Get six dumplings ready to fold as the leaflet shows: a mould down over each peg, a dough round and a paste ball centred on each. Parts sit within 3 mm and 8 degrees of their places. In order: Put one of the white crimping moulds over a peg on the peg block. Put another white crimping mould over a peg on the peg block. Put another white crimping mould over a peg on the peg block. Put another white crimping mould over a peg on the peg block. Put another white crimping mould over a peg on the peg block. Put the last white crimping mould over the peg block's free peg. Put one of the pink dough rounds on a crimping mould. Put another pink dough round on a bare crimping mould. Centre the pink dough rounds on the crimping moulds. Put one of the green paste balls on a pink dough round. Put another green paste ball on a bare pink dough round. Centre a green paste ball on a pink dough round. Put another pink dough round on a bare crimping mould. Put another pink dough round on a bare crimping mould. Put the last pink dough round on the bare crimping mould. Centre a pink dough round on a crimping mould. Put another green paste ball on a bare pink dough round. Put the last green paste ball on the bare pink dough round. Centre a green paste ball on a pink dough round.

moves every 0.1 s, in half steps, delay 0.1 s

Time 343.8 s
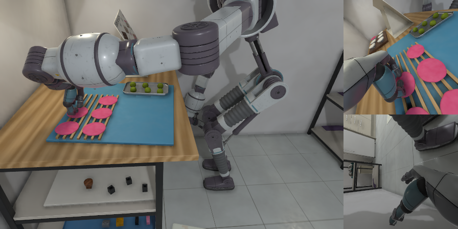C533 R602770640582500557545562436119t521486652i530630654m506630655e567648633 L416620435500600500500500400003t524461633i527429635m508446593e519544395

Lt500496501i500505500
Lt500496501i500505500
Lt500496501i501505499
Lt500496500
Lt500496500i500503499
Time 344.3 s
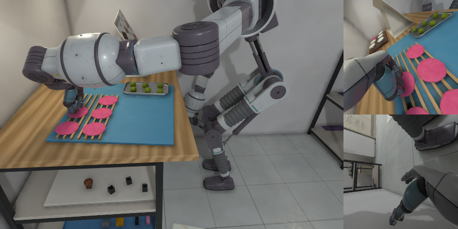C533 R602770640582500557544562436119t521486652i530630654m506630655e567648633 L416619435500600500500500400000t524456633i528436636m509446593e519544395

Lt500499500i500502499
Lt501497498i501504497m500500497
Lt501496498i501505497m500501496
Lm500500496
L500500500m500500496
L500494500m500500496
L499486497m500500496
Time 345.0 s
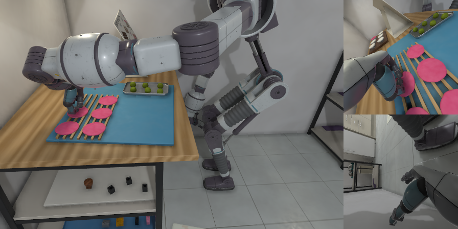C533 R602770640582499557545562436119t521486652i530630654m506630655e567648633 L416620435500600500500500400000t524456633i528436635m509446588e519544395

L500478493m500500496
L501464482m500500496
L501450475m500500496e507480495
L497430489500496500500m500499497e503472495
L491418520501492498500m500499498
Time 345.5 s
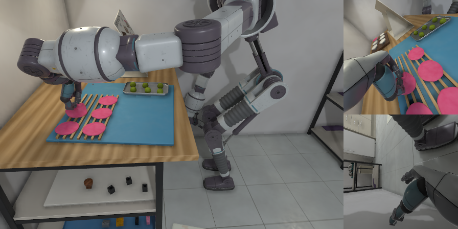C533 R602770640582499557545562436119t521486652i530630654m506630655e567648632 L416612431499600500500500400000t524456633i528436635m509446581e520541394

L478428578501488498500
L462448630500486500500m500499499e463486520
Re498500499 L449470669500484500500e441490535
L442478688502482501500e426492548
L441484699502482501500e417496561
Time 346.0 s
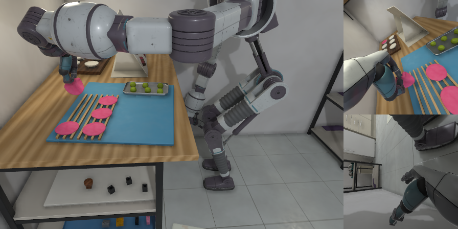C533 R602770640582499557545562436119t521486652i530630654m506630655e568648633 L408596455500600500511500401000t524456633i528436635m509444579e513537398

L443488700502484501500e410498573
L443490700503484502500e406494584
L443494696503482502500e408492592
L447498684502482504500e416492595
L453500667502482504500e426492593
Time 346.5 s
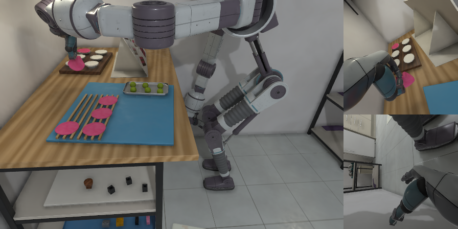C533 R602770640583499556544562436119t521486652i530630654m506630655e567648632 L392593507501600501527500404000t524456633i528436635m509444579e488534419

L462500635502486504500e441492582
L467502610502490504500e455494571
L467514597e459502571
L464528590501496503500
L466534584
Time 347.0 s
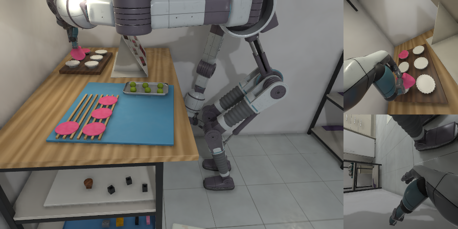C533 R602770640583500556544562436119t521486652i530630654m506630655e567648632 L382593540500600502537501407000t524456633i528436635m509444579e471533441

L470536577
L472526569e473514567
L473518563e476508565
L476524558e477512563
L479536553e483520557
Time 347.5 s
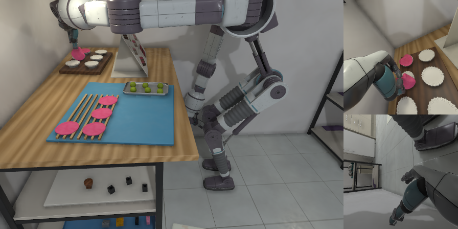C533 R602770640582500557544562436119t521486652i530630654m506630655e567648633 L374600561500600502538502407000t524456633i528436635m509444579e463537461

L484548539500500500500e489526547
L490548526e495526532
L495540513e500522516
L498526503e499514506
hold
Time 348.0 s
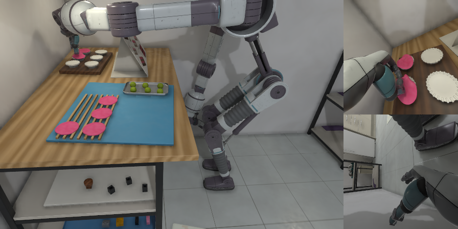C533 R602770640583499556544562436119t521486652i530630654m506630655e567648632 L369611572500600502538501407000t524456633i528436635m509444579e460543472

L500504500
hold
hold
hold
L498500503
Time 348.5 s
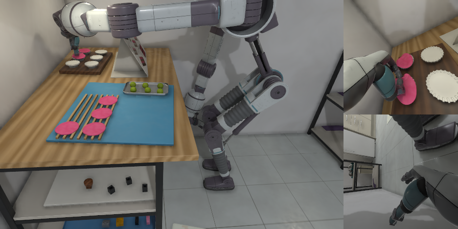C533 R602770640582499557545562436119t521486652i530630654m506630655e567648633 L369613572499600502538502407000t524456633i528436635m509444579e460543472

L498500508
Lt500498499i500500498m500501503
Lt500502500i499493500m500502509
Lt500505500i499488500m500501508
Lt500505501i499489501
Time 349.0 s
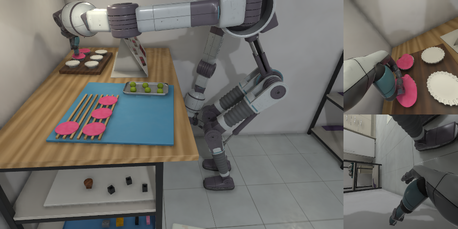C533 R602770640582499557545562436119t521486652i530630654m506630655e567648633 L369613573499600502538502407000t524455632i528435635m509445580e460544473

Lm500500503
Lm500500506
hold
hold
L496496507
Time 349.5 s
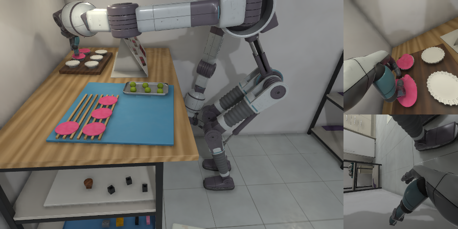C533 R602770640582499557545562436119t521486652i530630654m506630655e567648633 L369612573499600502538502407005t524460633i527423636m509446591e460544473

L494492515
L493486519
L495484516t500501500i500499500
L496478507t500505500i499496500
L500476493t500506500i499494499
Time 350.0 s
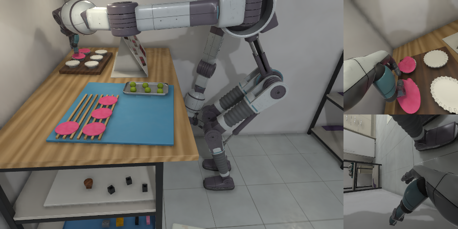C533 R602770640582499557545562436119t521486652i530630654m506630655e567648633 L367610576499600502538502407006t524460633i527423636m509445593e459543477

L508478466500502500500t500505500
L518484441500504500500e515488437
L524492414500506500500i500499500e523490416
L528496399500506500500e530498404
L531502391501508498500e535504403
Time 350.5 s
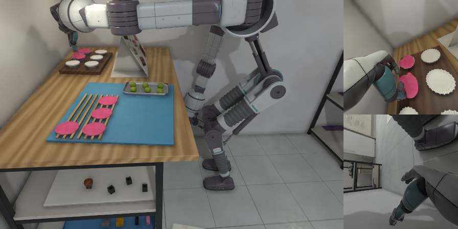C533 R602770640582499557545562436119t521486652i530630654m506630655e567648632 L370605565498600501535502406015t524466633i526417635m509445593e461540465

L531500391501508498500e536504410
L531500391499508497500e541504413
L531502391499508497500e542506418
L531500391499508497500e545506422
L531500391499508497500e544502428
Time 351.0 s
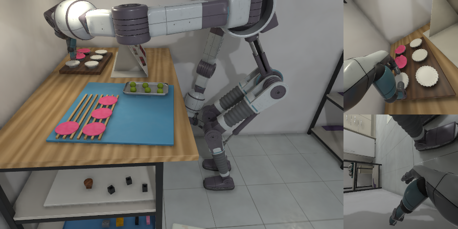C533 R602770640582499557545562436119t521486652i530630654m506630655e567648632 L379605537498600501529502404015t524467633i526417635m509445593e472541441

L531504391499508497500e546504432
L531504391499508497500e546506436
L531504391499508497500e549506438
L531504391499508497500e550502441
L531504391498508499500e547500446
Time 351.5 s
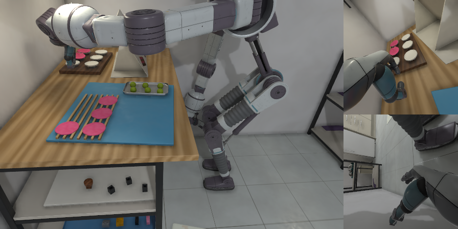C533 R602770640582499557545562436119t521486652i530630654m506630655e567648632 L388606508499600501522501402015t524467633i526417635m509445593e485542422

L531504391498508499500e551502448
L531504391499508497500e547502455
L531506391499508497500e545500459
L531508391499508497500e545502461
L531508391499506497500e544500463
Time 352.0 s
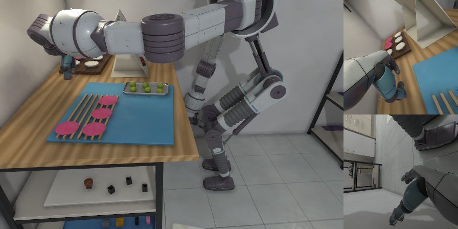C533 R602770640582499557545562436119t521486652i530630654m506630655e567648632 L396606479499600501515501401015t524467633i526417635m509445593e498542409

L530508392498506499500e542498467
L530508392498508499500e540498470
L530508392498508499500e538500474
L530510392499508497500e534498478
L530510392498508499500
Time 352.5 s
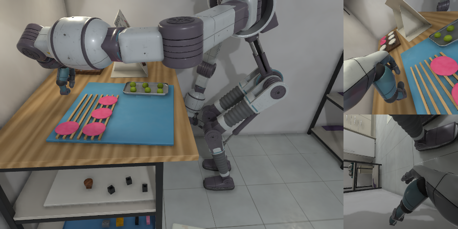C533 R602770640582500557545562436119t521486652i530630654m506630655e567648633 L404608453499600500509501400015t524467633i526417635m509445593e510542400

L531510391498506499500
L531508393498506499500
L529508397498508499500e520498489
L524510414e511496493
L517508434498504499500e507498495
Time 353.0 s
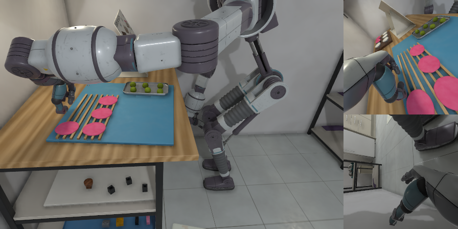C533 R602770640582499557545562436119t521486652i530630654m506630655e567648633 L412611424499600500502500400015t524467633i526417635m509445593e518542395

L512508459e502500497
Re502500504 L506506478
L502504492
L501504498
L500504500
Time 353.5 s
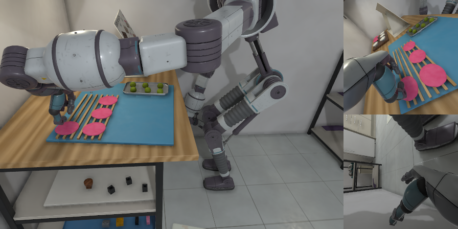C533 R602770640582500557544562436119t521486652i530630654m506630655e567648633 L416612411499600500500500400015t524467633i526417635m509445593e520542394

hold
hold
hold
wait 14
L497516498
L494530494
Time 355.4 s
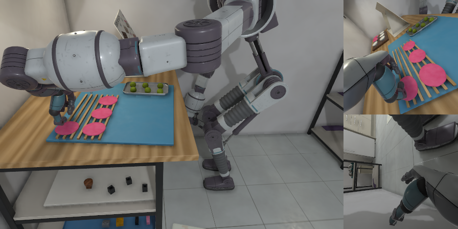C533 R602770640582499557545562436119t521486652i530630654m506630655e567648633 L416613411500600500500500400015t524467633i526417635m509445593e520542394

L496532495
L498524499
L500516500
L500510500t500498500i500501500
Lt500495500i500504500
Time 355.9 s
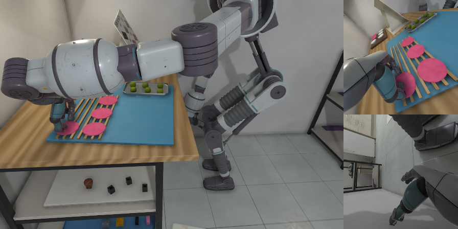C533 R602770640582500557544562436119t521486652i530630654m506630655e567648633 L415619410500600500500500400015t524466633i526417635m509445593e518545395

hold
Li500504501
Li501504501
Li501504500
Lt500498500i501505500
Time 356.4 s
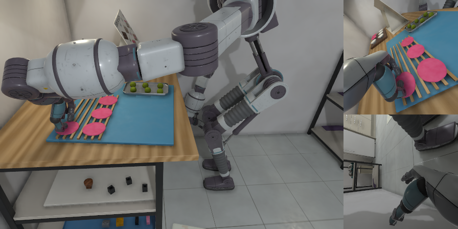C533 R602770640582500557544562436119t521486652i530630654m506630655e567648633 L415619410499600499500499400007t524462633i527423635m509445593e518545395

Lt500498500i500505500
Lt500497501
Lt500497501i500504501
Lt500496500i501505500
Lt500496500i501505500
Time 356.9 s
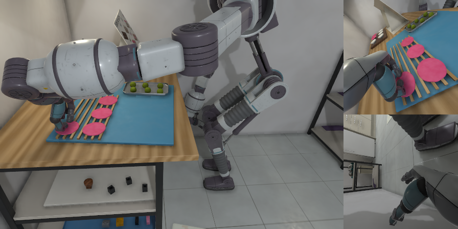C533 R602770640582500557544562436119t521486652i530630654m506630655e567648633 L415619410499600499500499400001t524459633i527429636m509445593e518545395

Lt500496500i501505500
Lt500496501i500505500
Lt500496500i500505499
Lt500496501
Lt500499500i500502499
Lt501497498i501504497m500500497
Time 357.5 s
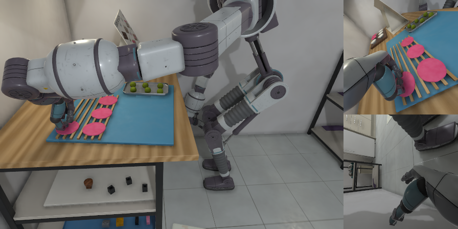C533 R602770640582500557544562436119t521486652i530630654m506630655e567648633 L415619410499600499500499400000t524455633i528435636m509445593e518545395

Lt501496498i501505497m500501496
L499502502m500500496
L500494500m500500496
L501486498m500500496
L501478494t500497499m500500496
L501464482t500498499i501503498m500500496
